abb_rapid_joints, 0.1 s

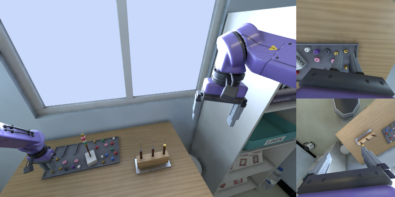R joints 140 24 69 80 90 124 -172, 479 -100 448, 0 0 -100, 0 100 0, 94. L joints 143 47 -30 87 -8 -44 -9, 375 617 50, 0 0 -100, -30 96 0, 23. Torso joints 719. Base. Camera 138 22 699, 83 21 -51, 24 -97 0
T_ROB_R: MoveAbsJ [139.7,24.3,68.7,80.0,89.8,124.5,-172.3], vmax, fine, tool0;
T_ROB_R: g_MoveTo 94.0;
T_ROB_L: MoveAbsJ [142.9,47.4,-30.5,87.4,-7.9,-43.7,-9.4], vmax, fine, tool0;
T_ROB_L: g_MoveTo 23.1;
Set_torso [719.2];
Set_base [0.0,0.0,0.0];

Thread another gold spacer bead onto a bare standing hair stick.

T_ROB_R: MoveAbsJ [139.7,24.3,68.7,80.0,89.8,124.5,-172.4], vmax, fine, tool0;
T_ROB_L: MoveAbsJ [142.5,47.5,-30.1,87.1,-8.0,-43.8,-9.3], vmax, fine, tool0;
